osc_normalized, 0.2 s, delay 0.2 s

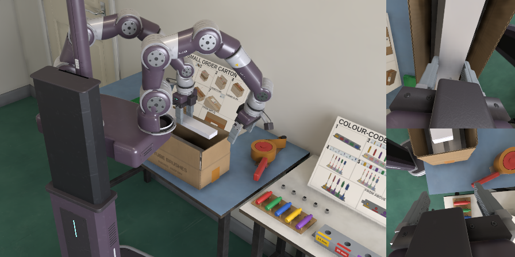R 276 -406 1032, 7 35 -93, 98 -20 -1, 94. L 333 -138 987, 1 3 -100, -98 21 -1, 48. Base. Camera -1112 -998 2014, 73 42 -54, 50 -87 0

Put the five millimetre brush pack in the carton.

[0.000, -0.003, -0.001, 0.000, 0.000, 0.000, -1.00, -0.008, -0.026, -0.201, -0.073, 0.018, -0.002, 0.02, 0.000, 0.000, 0.000]
